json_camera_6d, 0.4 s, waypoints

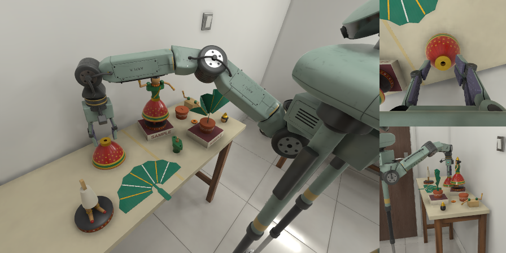R -315 39 669, -11 79 60, -86 23 -46, 55. Base. Camera 1377, 11 -79 -60
{"arm": {"position": [-0.315, 0.039, 0.669], "rotation": [0.504, 0.568, -0.650, -0.856, 0.233, -0.461], "gripper": 0.055}, "base": [0.000, 0.000, 0.000]}

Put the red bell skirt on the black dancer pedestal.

{"arm": {"position": [-0.317, 0.047, 0.676], "rotation": [0.504, 0.568, -0.651, -0.857, 0.232, -0.461], "gripper": 0.048}, "base": [0.000, 0.000, 0.000]}
